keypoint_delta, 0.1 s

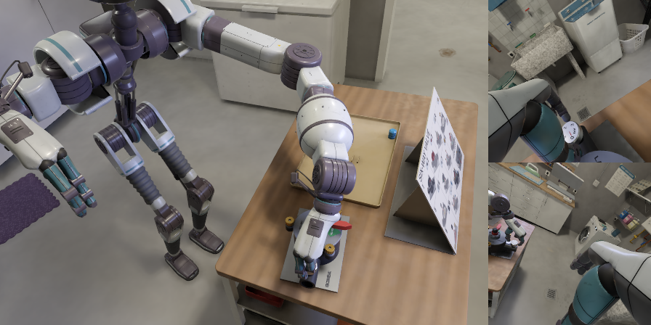R -408 501 491, 0 100 0, 77 0 -64, 119, tips 21 -14 152, 30 130 154, 6 130 155. L 62 891 523, 0 100 1, 44 -1 90, 31, tips 21 -23 153, 22 -92 155, 9 -56 79. Base. Camera 1795, -8 69 72, 99 12 0

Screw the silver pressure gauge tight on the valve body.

R500500499500501501499501501 L500501501485501498515499498t501500500i500500500m500502509 B500500500
